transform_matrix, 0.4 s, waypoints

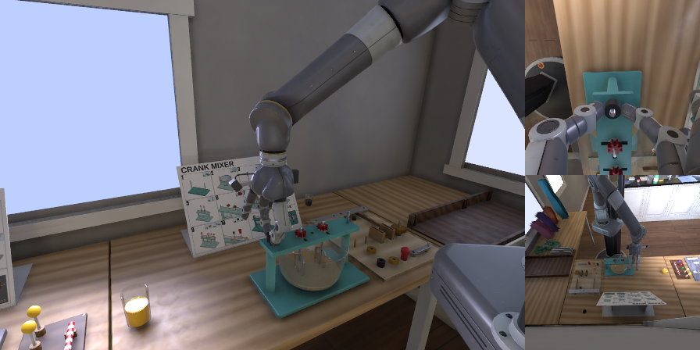R 286 474 989, 0 0 -100, 89 47 0, 20, tips 0 -23 176, 30 110 169, 0 21 178, -30 109 169. Base. Camera -318 446 1342, 94 8 -32, 9 -100 1
matrix: -0.465 0.885 0.002 0.286 0.885 0.465 -0.001 0.474 -0.002 0.002 -1.000 0.989; gripper: 0.020; thumb: 0.000 -0.023 0.176; index: 0.030 0.110 0.169; middle: 0.000 0.021 0.178; ring: -0.030 0.109 0.169
base: 0.000 0.000 0.000

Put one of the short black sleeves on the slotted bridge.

matrix: -0.463 0.886 0.000 0.286 0.886 0.463 0.002 0.475 0.001 0.001 -1.000 0.978; gripper: 0.005; thumb: 0.000 -0.020 0.175; index: 0.030 0.109 0.168; middle: 0.000 0.016 0.177; ring: -0.030 0.110 0.169
